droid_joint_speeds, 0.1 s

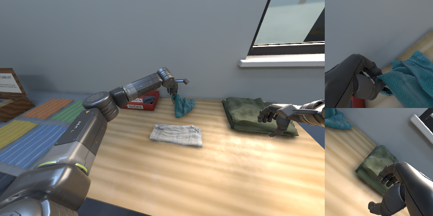R joints 84 43 -58 102 60 -77 32, 590 -162 932, 8 3 -100, 93 35 9, 52, tips 15 14 124, 21 80 125, 4 80 125, -12 80 122, -28 82 109. L joints 97 38 -83 68 55 -61 46, 733 289 899, 15 3 -99, -97 -17 -15, 1, tips 17 -45 121, 21 -61 125, 4 -60 125, -12 -54 122, -27 -56 109. Torso joints 186. Base. Head 28 30. Camera 156 43 1280, 68 41 -61, 47 -88 -8

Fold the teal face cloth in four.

[-0.01, 0.00, 0.00, 0.00, -0.01, 0.01, 0.00, 0.46, 0.000, 0.000, 0.000, 0.000, 0.000, 0.000, 0.000, 0.000, 0.000, 0.000, 0.000, 0.000, 0.000, 0.000, 0.000, 0.19, 0.10, 0.03, 0.28, -0.03, -0.13, 0.16, 1.00, 0.000, 0.000, 0.000, 0.000, 0.000, 0.000, 0.000, 0.000, 0.000, 0.000, 0.000, 0.000, 0.000, 0.000, 0.000, 0.003, 0.000, 0.000, 0.00, 0.00, 0.00]
